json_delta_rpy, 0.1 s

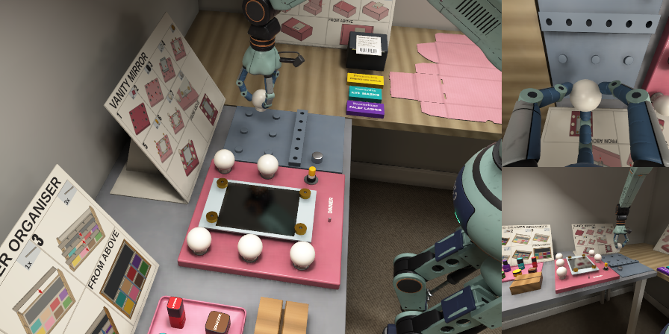R 552 -211 110, 1 -1 -100, 48 88 -1, 41, tips 0 -29 146, 26 15 146, -23 14 146. Base. Camera 407 822 841, 12 -72 -68, -99 -17 1

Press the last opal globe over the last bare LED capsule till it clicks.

{"arm": {"position": {"x": -12.6, "y": 17.1, "z": 3.2}, "rotation": {"roll": 0.2, "pitch": -0.2, "yaw": 0.5}, "grip": 0.18}}
